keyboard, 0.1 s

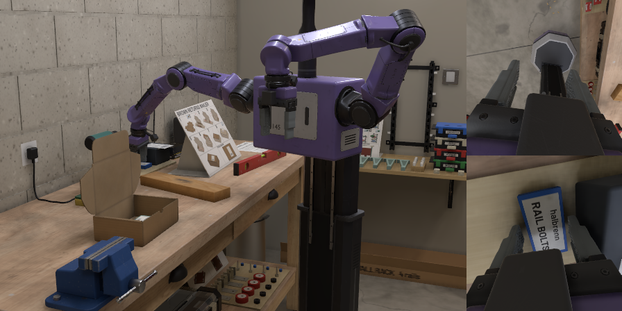R -409 573 2477, -6 99 16, 39 -12 91, 67. L 115 281 1552, 0 100 0, -74 0 68, 70. Base. Camera 1487, 0 22 98, 100 0 0

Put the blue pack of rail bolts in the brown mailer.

R> f1 w1 x40
